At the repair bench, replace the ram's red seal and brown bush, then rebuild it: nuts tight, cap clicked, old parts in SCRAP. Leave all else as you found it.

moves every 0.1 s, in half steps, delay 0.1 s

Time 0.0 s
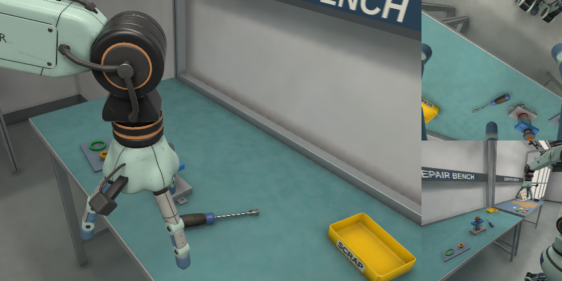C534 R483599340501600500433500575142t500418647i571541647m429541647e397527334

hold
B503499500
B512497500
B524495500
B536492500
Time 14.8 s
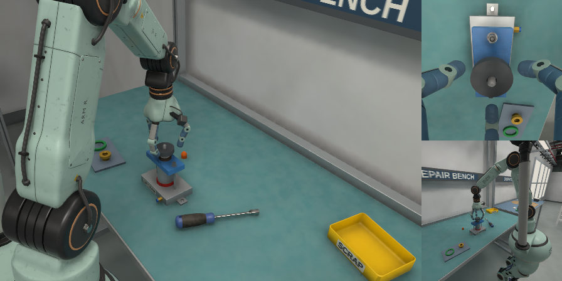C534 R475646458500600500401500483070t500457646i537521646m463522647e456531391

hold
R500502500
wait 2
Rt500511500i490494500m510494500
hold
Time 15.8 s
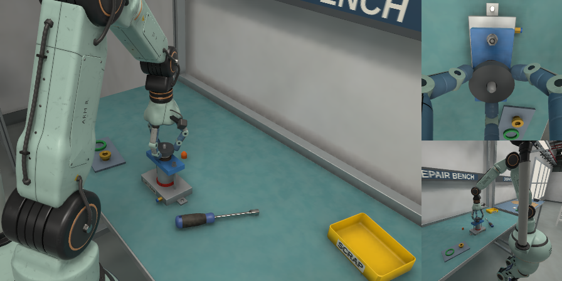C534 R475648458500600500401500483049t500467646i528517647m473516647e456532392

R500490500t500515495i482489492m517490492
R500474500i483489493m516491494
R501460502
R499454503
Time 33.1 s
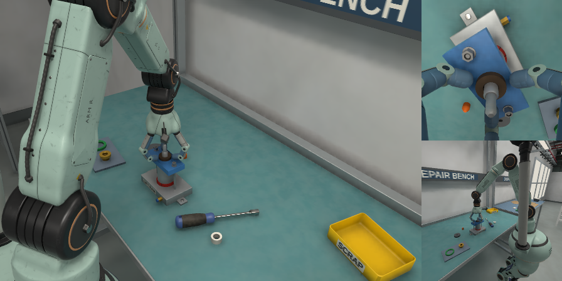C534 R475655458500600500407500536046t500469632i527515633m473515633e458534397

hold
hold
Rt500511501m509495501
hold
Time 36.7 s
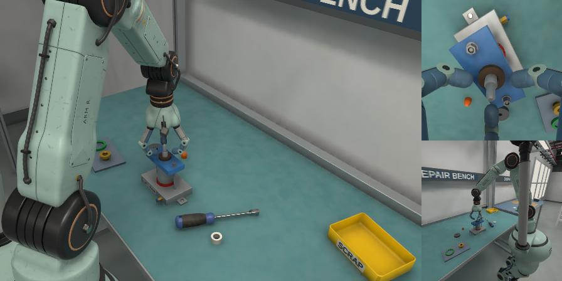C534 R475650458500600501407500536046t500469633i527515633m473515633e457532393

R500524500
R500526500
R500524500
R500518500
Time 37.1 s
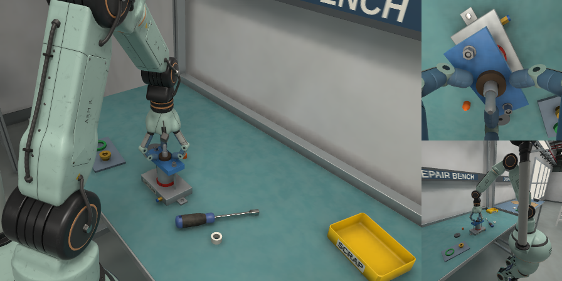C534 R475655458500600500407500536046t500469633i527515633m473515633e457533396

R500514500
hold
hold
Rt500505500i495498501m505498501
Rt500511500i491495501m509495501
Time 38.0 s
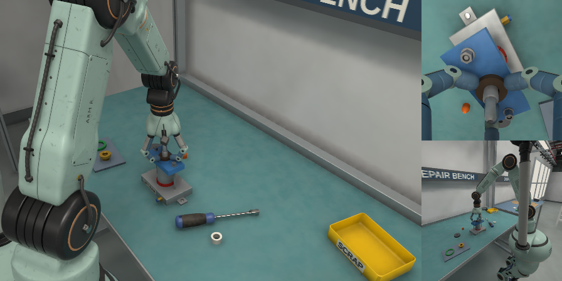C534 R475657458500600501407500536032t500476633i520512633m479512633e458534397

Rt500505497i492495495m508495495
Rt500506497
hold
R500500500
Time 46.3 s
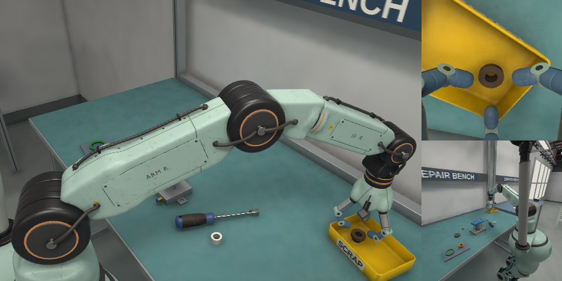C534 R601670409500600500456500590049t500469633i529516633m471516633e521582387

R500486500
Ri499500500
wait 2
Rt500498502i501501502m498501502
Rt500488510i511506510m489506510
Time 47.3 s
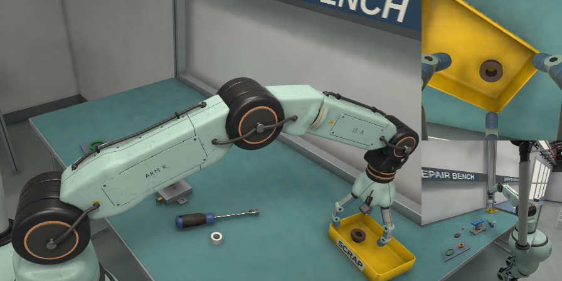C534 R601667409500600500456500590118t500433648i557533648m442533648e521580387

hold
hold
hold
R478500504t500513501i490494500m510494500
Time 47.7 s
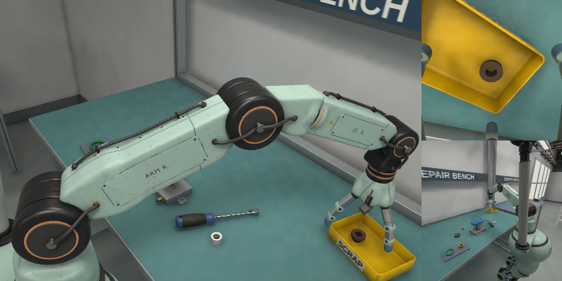C534 R601667409500600500456500590142t500418646i571541647m429541647e521580387

R453500508t500514500
R427496511500502500500i491495499m509495499
R410496513500504500500t500506499i491495499m509495499
R400498514501506502500t500504500i490495500m510494500
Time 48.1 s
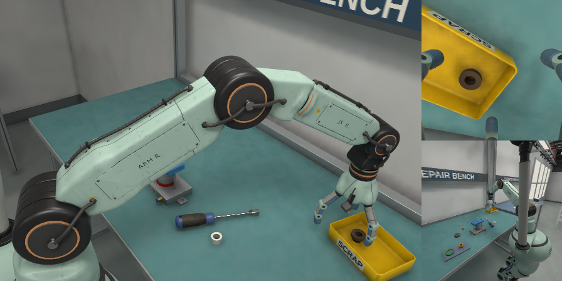C534 R590667411501600500457500590121t500432647i559534647m441535647e515571387

R393498515501506502500t500505500i490494500m510494500
R393498515501506502500t500506500i489494500m511494500
R394498516499508503500t500507500i490494500m510494500
R393498517498508501500t500508500i491495500m504497500
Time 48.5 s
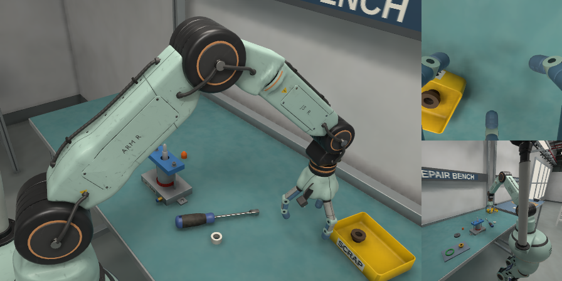C534 R567667414501600501462499592097t500439647i547527647m453527647e502555389

R392498516498508501500t500508500i496497500m504497500
R393498515501508502500t500509500i497498500m504498500
R396498516501508502500t500509500
R394498516499506503500t500501500i494497500m506497500
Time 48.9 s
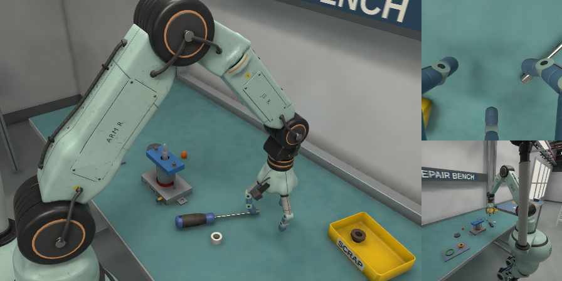C534 R544667418501600501468500595081t500450647i541523647m459524647e490545389

R396498516499506503500t500503500i499500500m501500500
R401498516501506502500i501500500
R406498513501506502500i502501500
R417500512501504502500m499500500
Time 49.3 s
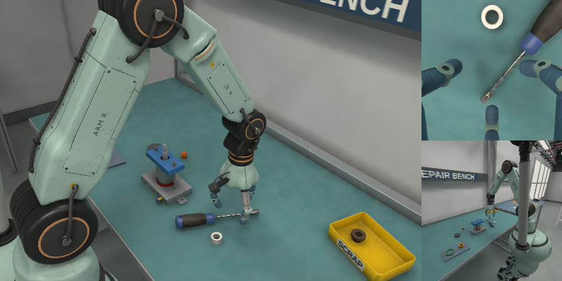C534 R522666421501600501472500596076t500454647i539523647m461523647e478538389

R427500511501504502500
R436500510
R444498508498502501500
R454498507
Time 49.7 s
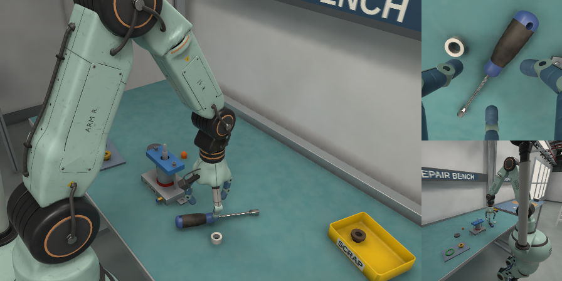C534 R506667423501600501475499597076t500454647i539523647m460523647e470534388

R465500506501502502500
R481500503
R494500501
hold
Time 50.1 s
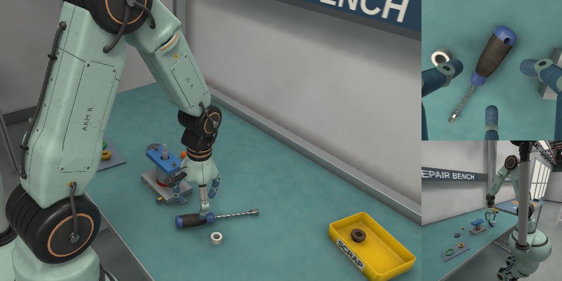C534 R500666424500600501476499597076t500454647i539523647m460523647e466532387

hold
R503518501
R505534502
R505538502
R503532501
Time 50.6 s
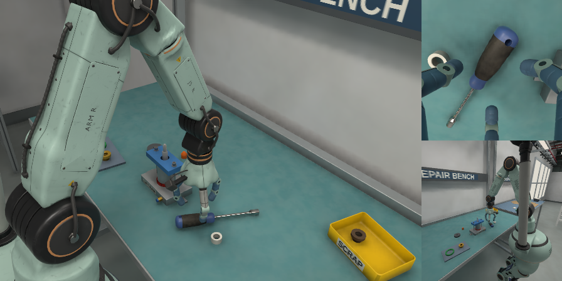C534 R501670424500600501476499597076t500454647i539523647m460523647e469534390

R500528500
R500526500
R499522498
R500516500
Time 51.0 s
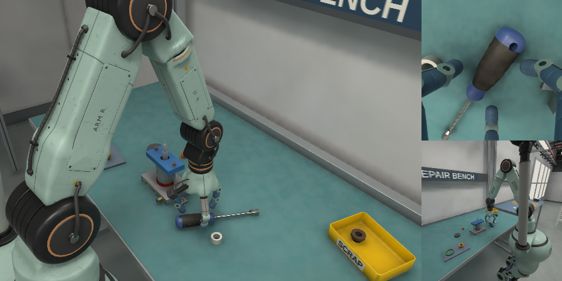C534 R501677425500600501476499597076t500454647i539523647m460523647e473537394

R500508500
hold
hold
Rt500506500i495497500m505497500
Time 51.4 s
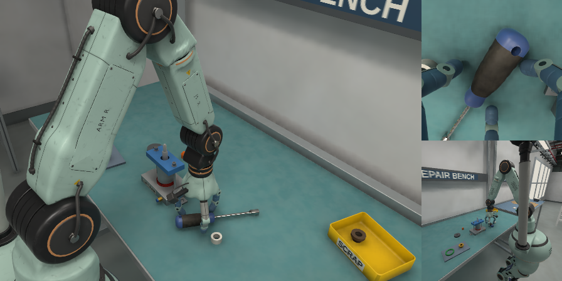C534 R501679424500600501476499597076t500454647i539523647m460523647e474539395

Rt500512500i490494500m510494500
Rt500512500i490494500m510494500
Rt500513500i489494500m510494500
Rt500513500i489494500m511494500
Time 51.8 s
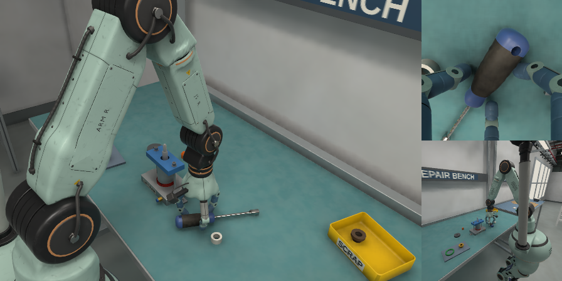C534 R501679424500600501476499597054t500466647i531518647m469518647e474539395

Rt500511500i489494500m511494500
Rt500503498i496497498m503498498
Rt500508495i489492494m508495495
Rt500515492i482488489m515491491
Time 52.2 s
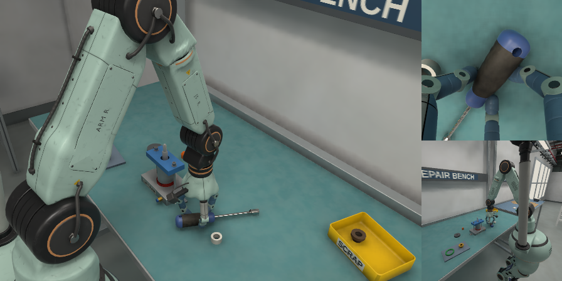C534 R501679424500600501476499597039t500472647i524516647m478513646e474539395

Rt500517493i481487490m516490492
Rt500518493i484487491m513491493
Rt500519493i490488495m509491495
R500496500i493489496
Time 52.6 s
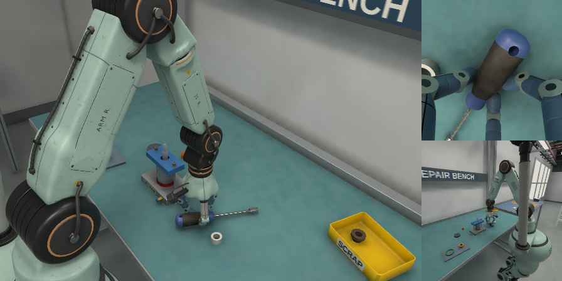C534 R501679424500600501476499597026t500473646i513513642m486511642e474539395

R500484500t500519492i494489496
R501470502500498500500
R505466511500484500500i494488495m508490495
R508468521500468500500
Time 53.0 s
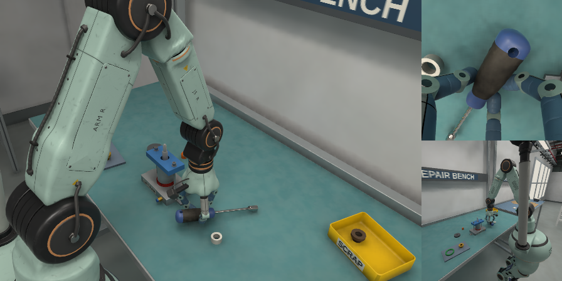C534 R501675425500600501474499597026t500473646i513513643m486511642e472537393

R511476526500456500500m507489495
R512486525500448500500
R511494522500446500500i495487496m507488494
R508496521499448498500
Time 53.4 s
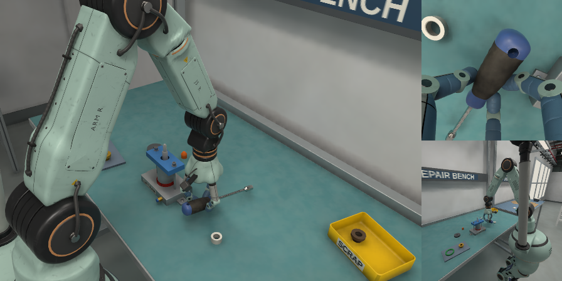C534 R503670430500600501443499582026t500473646i513513643m486511643e471536392

R508498521499448498500
R507498519500448500500
R509498518500448500500i496487496m506487494
R509498518500448500500
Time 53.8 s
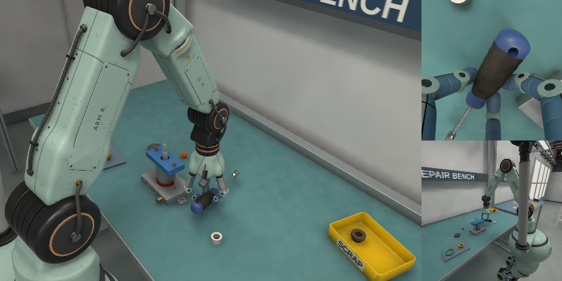C534 R505670434500600500416500554026t500473646i513513643m486511643e471537395

R507500519502448499500
R507500519502448499500
R508498521500448500500
R510500520500448500500i497487497
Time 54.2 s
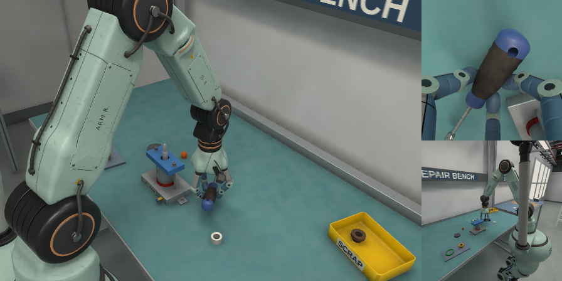C534 R507670438501600500401501517026t500473646i513513643m486510643e472538396

R510502520501448502500
R511504522501448502500
R511510526502448499500
R511518526502452499500i498487497m505487495
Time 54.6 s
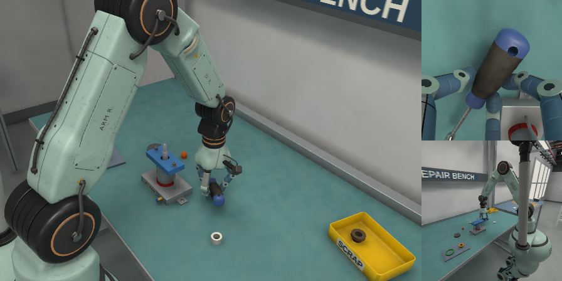C534 R509670442500600500402500483026t500473646i513513643m486510643e474540399

R507526519500468500500
R504534509500488500500
R502530504
R500522500502500499500
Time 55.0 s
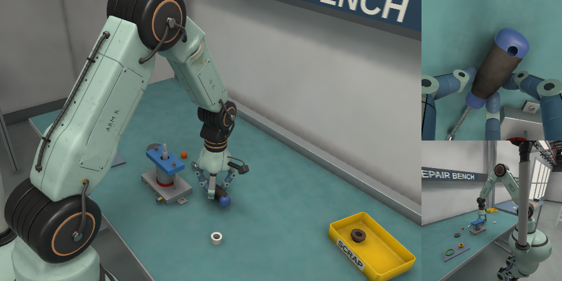C534 R510677446500600500409500460026t500472646i514512643m486510643e477545404

R499512498i499487497m504486495
hold
hold
hold
R500500500498500501500t500511496i499496499m502495498
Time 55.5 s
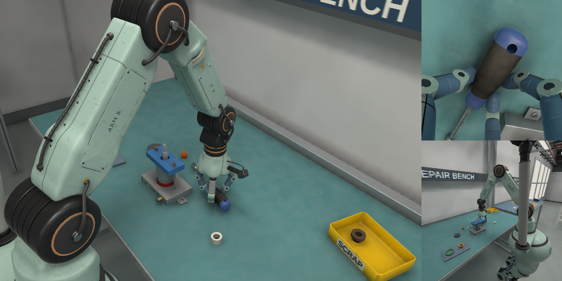C534 R510679446501600500409501460026t500472647i514512644m487509642e478546405

Rt500501500i499500500m500500501
Rt500498500i502501500m498501500
Rt500496500i504501500m496501500
Rt500490499i514506501m486506501
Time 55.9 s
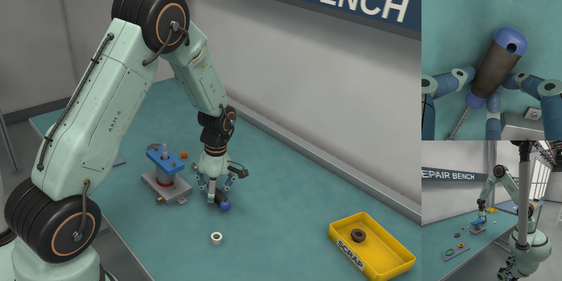C534 R510679446500600500409500460030t500469647i515513644m486511643e479546406

Rt500486499i519508502m479510503
Rt500492500i516506502m483508503
Rt500498500m490505502
Ri504501501
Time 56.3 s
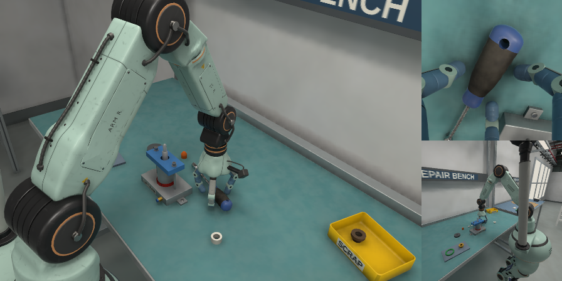C534 R510679446500600499409500460062t500457646i531520646m469518645e479546406

hold
Rt500501500
Ri501500500
R500488500
R500468500
R500450500
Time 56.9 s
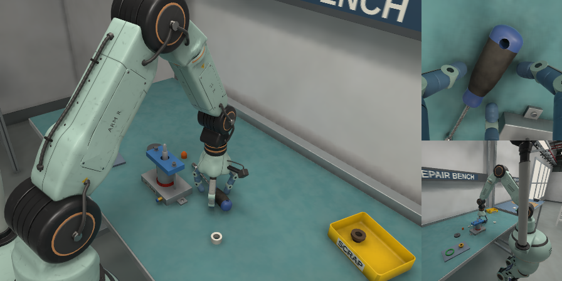C534 R510679446500600499409500460066t500459646i535521647m465520646e478546405

R500434500
R502438499504510503500
R503456496510528506500
R505478493516544510500
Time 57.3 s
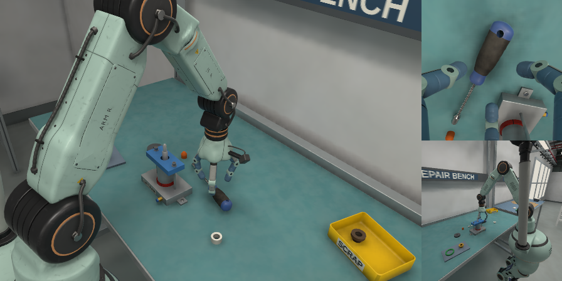C534 R510666446500600501407500462066t500459646i535521646m465520646e473540399

R506490490518556514500
R507496492518562518500
R505498493520564522500
R505498493519564524500
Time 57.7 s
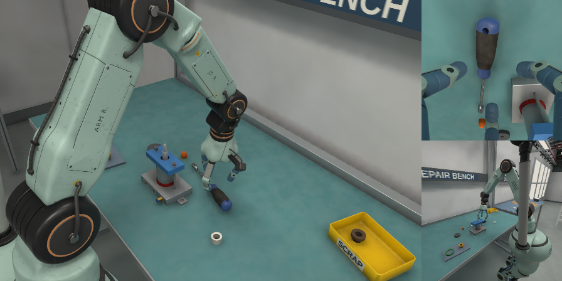C534 R511662445493599515400493500066t500459646i535521646m465520646e473537393

R505498491515562526500
R504500494514560529500
R504502494514560533500
R504500494513560536500
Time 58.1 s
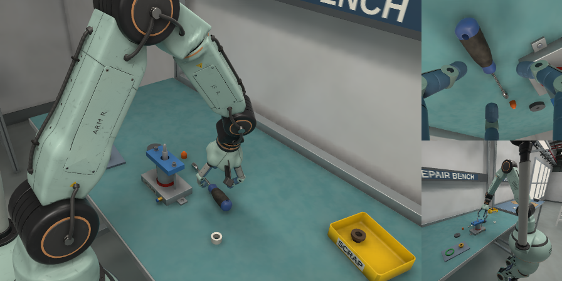C534 R512662444485594532414472542066t500459646i535521646m465520646e476537390

R505500493511558537500
R504500494511556539500
R504500494510554542500
R504500496507552546500
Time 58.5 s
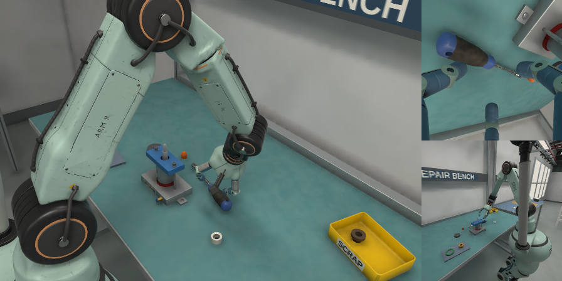C534 R513662443478585549451447569066t500459646i535521646m465520646e481539387

R506502495506550548500
R505502493506548548500
R505502493505546551500
R504502494504544554500
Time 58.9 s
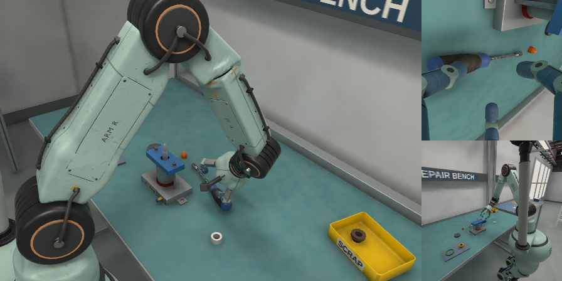C534 R514662442471573562501435576066t500459646i535521646m465520646e488543386

R504502494502542555500
R505504493503538556500
R507508492502536559500
R505516493501528547500
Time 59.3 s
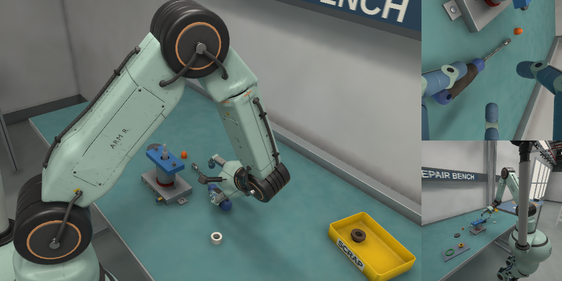C534 R515662441466558574549444567066t500459646i535521646m465520646e497548384

R503526496502514521500
R500526500
R500514500500500500500
hold
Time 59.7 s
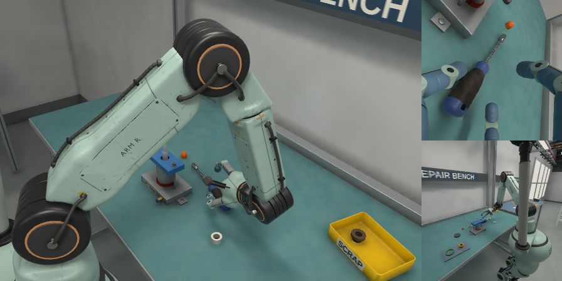C534 R515665440464550579568457559066t500459646i535521646m465520646e504555384

hold
R506514499500494500500
R513528498500490500500
R513536498
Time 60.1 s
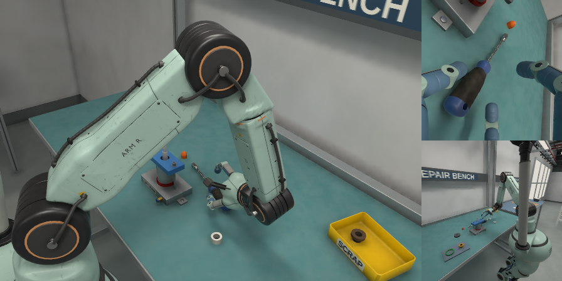C534 R516667440463550578567456560066t500459646i535521646m465520646e505556385

R504536500
R500530500
R500524500
R500514500
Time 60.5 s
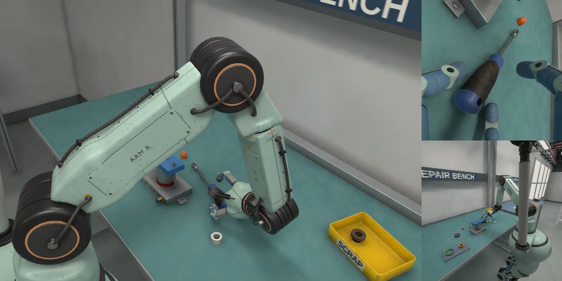C534 R517675440460550577565456562066t500459646i535521646m465520646e510563386

hold
hold
Rt500511500i490494500m510494500
Rt500512500
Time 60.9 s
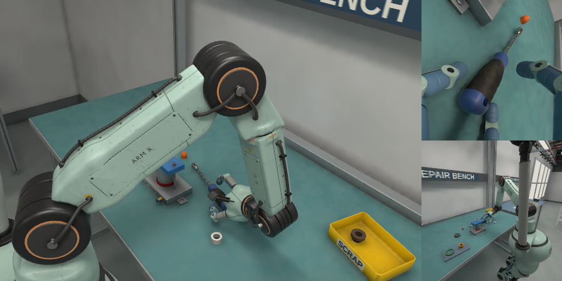C534 R517676440460550577566457562065t500460646i535520646m465520646e511564386

Rt500512500i490494500m510494500
Rt500501500i498499500m501499500
Rt500504499i494496498m506497498
Rt500508497i490494496m510494496
